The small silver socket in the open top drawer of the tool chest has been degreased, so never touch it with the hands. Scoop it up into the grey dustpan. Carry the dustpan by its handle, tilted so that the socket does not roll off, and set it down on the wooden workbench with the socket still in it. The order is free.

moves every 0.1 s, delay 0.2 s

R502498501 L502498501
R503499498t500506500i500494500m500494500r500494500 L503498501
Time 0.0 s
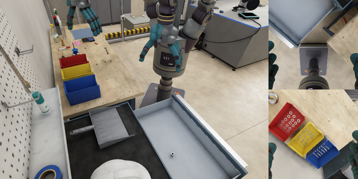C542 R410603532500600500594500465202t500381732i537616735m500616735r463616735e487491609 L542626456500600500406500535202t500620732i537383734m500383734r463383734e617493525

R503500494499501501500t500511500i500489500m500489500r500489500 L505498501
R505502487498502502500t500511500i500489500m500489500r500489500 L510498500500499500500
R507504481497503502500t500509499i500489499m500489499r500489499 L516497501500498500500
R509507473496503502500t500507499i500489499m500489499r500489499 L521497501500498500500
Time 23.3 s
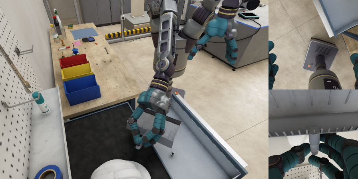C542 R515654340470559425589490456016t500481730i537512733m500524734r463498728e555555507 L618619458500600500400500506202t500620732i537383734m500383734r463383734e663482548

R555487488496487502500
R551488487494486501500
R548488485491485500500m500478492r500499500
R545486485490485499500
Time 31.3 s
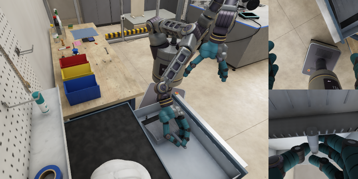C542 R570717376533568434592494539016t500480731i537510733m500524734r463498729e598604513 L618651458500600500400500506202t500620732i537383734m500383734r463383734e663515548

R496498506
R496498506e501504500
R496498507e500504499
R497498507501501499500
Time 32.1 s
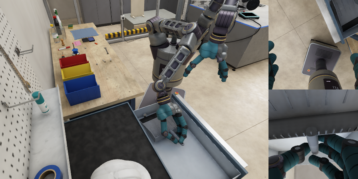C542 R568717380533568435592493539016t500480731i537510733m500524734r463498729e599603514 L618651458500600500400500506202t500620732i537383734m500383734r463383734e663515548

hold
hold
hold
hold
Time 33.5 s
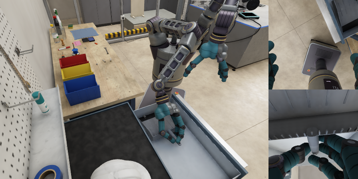C542 R563718380529569434594492533016t500481731i537510734m500525734r463497729e599602514 L618651458500600500400500506202t500620732i537383734m500383734r463383734e663515548

R497499503
hold
hold
hold
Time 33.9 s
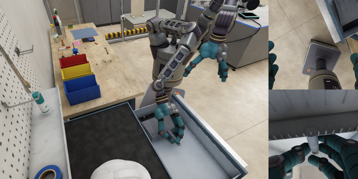C542 R563718380529568433594492533016t500481731i537510734m500525734r463497729e598602514 L618651458500600500400500506202t500620732i537383734m500383734r463383734e663515548

R498499502501500501500
R499500501503500502500
R502501500505500503500
R504502499506500504500
R505502498507500505500
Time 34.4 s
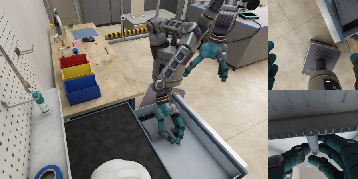C542 R563719380527572436594493533016t500481731i537510734m500525734r463497729e599602514 L618651458500600500400500506202t500620732i537383734m500383734r463383734e663515548

R504501497508500505500
R504500498508499505500
R502500499508499505500
R502499499508500505500
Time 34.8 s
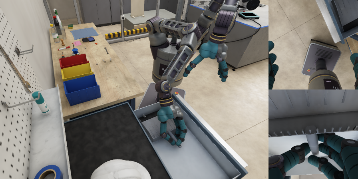C542 R565721378523580444594496533016t500480731i537510734m500524734r463496728e599604514 L618651458500600500400500506202t500620732i537383734m500383734r463383734e663515548

R501498500509500506500
R501496501509500506500e493509495
R500494501509500505500e488504495
R499490501508500504500e487504494
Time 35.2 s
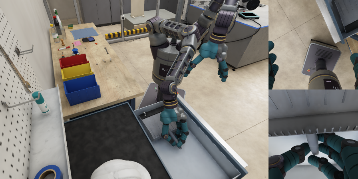C542 R566722378517588455594499533016t500480731i537510734m500524734r463496728e598607513 L618651458500600500400500506202t500620732i537383734m500383734r463383734e663515548

R498488502508500504500
R498485506508500503500
R496483510507500503500
R492480516507500502500
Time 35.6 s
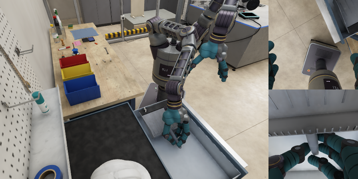C542 R565718379511593465595501532016t500480731i537510734m500524734r463496728e594607511 L618651458500600500400500506202t500620732i537383734m500383734r463383734e663515548

R490478522507500502500
R486477527507500502500
R486476530507500501500
R485476531507501501500
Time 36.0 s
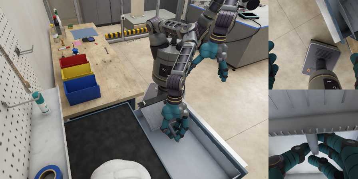C542 R561710388509596472595501532016t500480731i537510734m500524734r463496728e596601513 L618651458500600500400500506202t500620732i537383734m500383734r463383734e663515548

R485476531508501501500
R486476530508500502500
R486478529508500502500
R490483522507501501500
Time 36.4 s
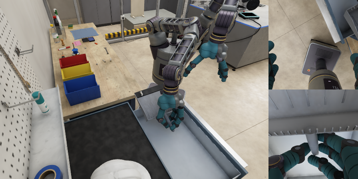C542 R555701401508597479595499531016t500480731i537510734m500524734r463496728e599592517 L618651458500600500400500506202t500620732i537383734m500383734r463383734e663515548

R493489515506501501500
R497494508
hold
R500497501
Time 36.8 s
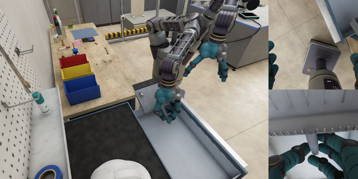C542 R552696408507598484595498530016t500480731i537510734m500524734r463496728e599589518 L618651458500600500400500506202t500620732i537383734m500383734r463383734e663515548

hold
hold
hold
R499498502
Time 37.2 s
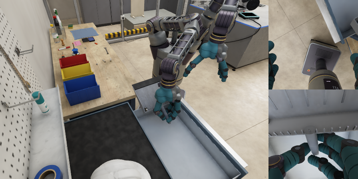C542 R552696408507599485595498530016t500480732i537510734m500524734r463496728e599589518 L618651458500600500400500506202t500620732i537383734m500383734r463383734e663515548

hold
R499498502
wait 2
R496495506501500501500
R492492512
R486488522500499502500e510491510
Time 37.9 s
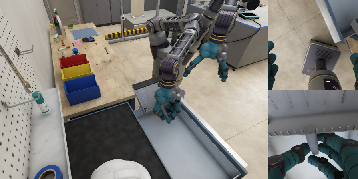C542 R551696408507599485595498530016t500480732i537510734m500524734r463496728e599589518 L618651458500600500400500506202t500620732i537383734m500383734r463383734e663515548

R481485531499499503500e514487513
R477481538499500503500e513481516
R473480541499500503500e510479516
R469482541499500502500e505481513
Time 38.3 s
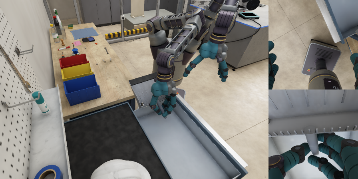C542 R543691420505598481595502531016t500480732i537510734m500524734r463496728e605580525 L618651458500600501400500506202t500620732i537383734m500383734r463383734e663515548

R467487539500500502500e500484509
R464492536500500501500e493486504
R462496534500500500500e486487499
R460500532500500500500e481489496
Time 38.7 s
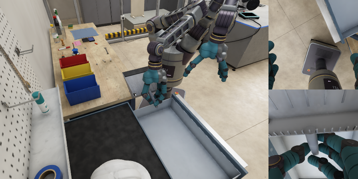C542 R530687437504597475595504531016t500480732i537510734m500524734r463496728e605569531 L618651458500600501400500506202t500620732i537383734m500383734r463383734e663515548

R459501531499500499500e478490494
R459501532499501499500e475491493
R459501532499501499500e473490492
R459502532499500500500e471491492
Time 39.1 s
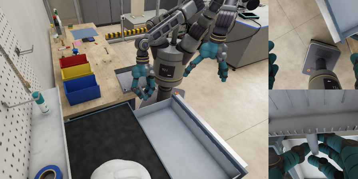C542 R513688450506595470595504531016t500480732i537510734m500524734r463496728e595562531 L618651458500600500400500506202t500620732i537383734m500383734r463383734e663515548

R459501532499500500500e469492492
R461502531498500499500e468494492
R465502528497501499500e467495493
R472503524497501499500e469496494
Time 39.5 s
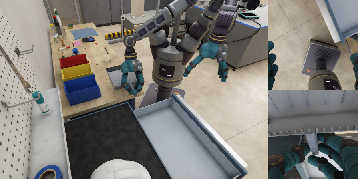C542 R495689463509593465595503531016t500480732i537510734m500524734r463496728e580555529 L618651458500600500400500506202t500620732i537383734m500383734r463383734e663515548

R480502518496500498500e471496496
R487503513495500498500e473497497
R491504510494501498500e475498498
R493503509493501497500e475499497
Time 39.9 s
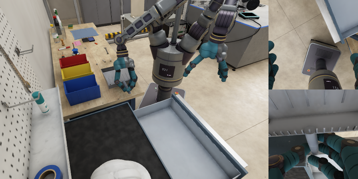C542 R486692471513589456595502531016t500480732i537510734m500524734r463496728e566551528 L617651458500600500400500506202t500620732i537383734m500383734r463383734e663515548

R494503510494500497500e474503496
R495503509495500497500e475503496
R495503507496500498500e479503497
R497502506497500499500e483505497
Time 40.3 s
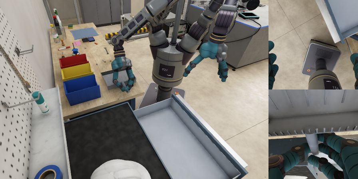C542 R483694474517582446595500530016t500480732i537510734m500524734r463496728e554550527 L617651458500600500400500506202t500620732i537383734m500383734r463383734e663515548

R499501504498500499500e488506497
R499500503498501499500e491505497
R500501503499501499500e491506497
R500501504499500500500e491506497
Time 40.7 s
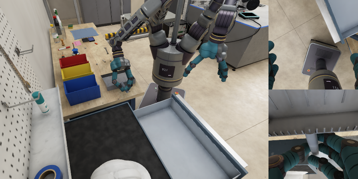C542 R482695475519578440595499530016t500480732i537510734m500524734r463496728e547551527 L617651458500600500400500506202t500620732i537383734m500383734r463383734e663515548

R499501504499500500500e490506497
R499501503499500500500e490507497
R499501503499500500500e492507497
R500500503500500500500t500521490i500494497e494507497
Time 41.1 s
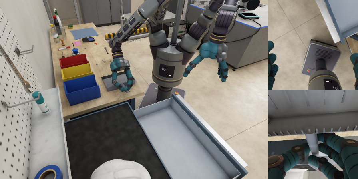C542 R482696475521575437595499530016t500480732i537510734m500524734r463496728e543551526 L617651458500600500400500506202t500620732i537383734m500383734r463383734e663515548

R500500502500500500500e496505498
Re497504497
hold
hold
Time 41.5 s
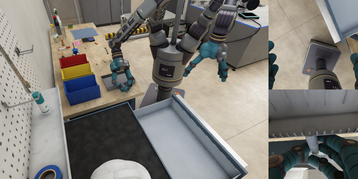C542 R482697476521574437595498531016t500480731i537509733m500524734r463496728e541552526 L617651458500600500400500506202t500620732i537383734m500383734r463383734e663515548

R500498501501500501500
hold
R500498501501500500500
hold
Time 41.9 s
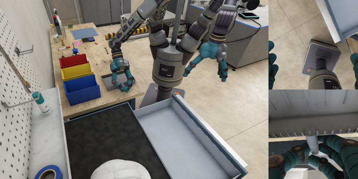C542 R482697476521575437595499531016t500480731i537509733m500524734r463496728e542552526 L617651458500600500400500506202t500620732i537383734m500383734r463383734e663515548

R500498501501500501500
hold
hold
hold
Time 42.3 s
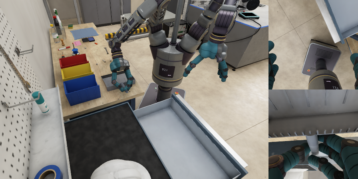C542 R482697476521576438595499531016t500481731i537509734m500524734r463496728e542552526 L617651458500600500400500506202t500620732i537383734m500383734r463383734e663515548

Rt500520491i500495498m500478491
R500499501499500500500t500510496i500497499m500487496
Rt500499500i500500499m500499500
Ri500501500m500501500r500501500
Rt500499500i500502500m500501500r500502500
